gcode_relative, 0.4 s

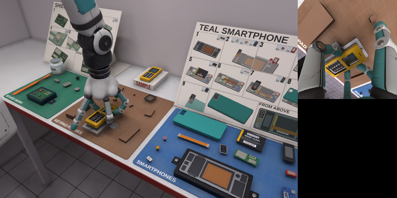R 445 -114 29, 0 3 -100, -27 -96 -3, 51, tips 0 -34 136, 98 -32 140, 20 27 134, -19 27 134, -104 -34 137. Camera -36 -399 472, 78 22 -58, 26 -96 -1

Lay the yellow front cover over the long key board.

G91 G1 X-0.3 Y-0.4 Z-5.5 A-0.1 B-0.4 C-0.5 S35.5
